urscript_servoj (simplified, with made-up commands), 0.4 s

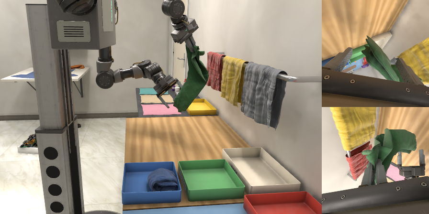R joints 120 1 -119 119 -40 -22 -98, 495 62 457, 46 41 -78, -69 -39 -61, 6. L joints -9 9 6 119 -64 -38 158, 429 142 206, 58 -58 -57, 76 15 63, 105. Torso joints 942. Base. Camera 362 -1164 537, -1 96 -28, 100 1 1
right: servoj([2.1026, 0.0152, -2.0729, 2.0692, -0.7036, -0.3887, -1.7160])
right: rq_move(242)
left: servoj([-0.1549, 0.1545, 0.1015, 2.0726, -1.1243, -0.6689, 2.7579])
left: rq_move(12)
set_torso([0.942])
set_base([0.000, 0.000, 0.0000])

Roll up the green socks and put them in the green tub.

right: servoj([2.1028, 0.0164, -2.0730, 2.0704, -0.7027, -0.3896, -1.7180])
right: rq_move(245)
left: servoj([-0.1308, 0.0886, 0.0817, 1.9794, -1.0591, -0.6949, 2.6312])
left: rq_move(24)
set_base([0.000, 0.000, 0.0001])
